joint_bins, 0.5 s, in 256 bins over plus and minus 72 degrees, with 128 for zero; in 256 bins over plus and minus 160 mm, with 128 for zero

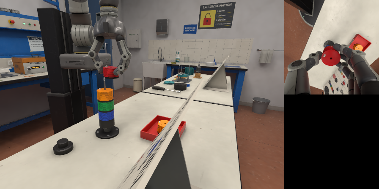R joints 80 14 36 121 -26 56 -63, 358 -317 1116, 0 0 -100, 98 19 0, 53, tips 0 -41 176, 30 14 179, 0 36 178, -30 22 178. Torso joints 872. Base. Camera 589 -864 1191, -19 94 -29, 98 20 1

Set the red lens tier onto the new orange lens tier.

131 133 124 116 124 137 117 63 128 128 128 128 128 128 128 127 128 128 127 128 128 128 128 128
